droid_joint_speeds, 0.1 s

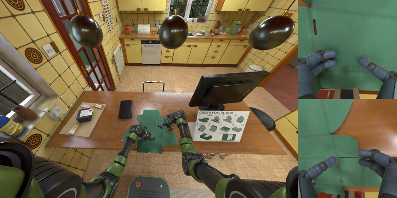R joints 0 17 67 47 -86 85, 557 -121 24, -1 11 -99, 1 -99 -11, 47, tips 0 -33 129, 12 31 130, -12 31 130. L joints -15 -2 88 40 -74 97, 449 52 4, 7 -1 -100, 1 -100 1, 46, tips 0 32 129, 12 -31 131, -12 -31 130. Torso joints 752. Base. Camera 111 5 927, 68 4 -74, 6 -100 0

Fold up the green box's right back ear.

[-0.02, 0.07, -0.25, 0.02, 0.14, -0.12, 0.63, 0.000, 0.000, 0.000, 0.000, 0.000, 0.000, 0.000, 0.000, 0.000, 0.00, 0.00, 0.00, 0.00, 0.00, 0.00, 0.54, 0.000, 0.000, 0.000, 0.000, 0.000, 0.000, 0.000, 0.000, 0.000, 0.000, 0.000, 0.000, 0.00]
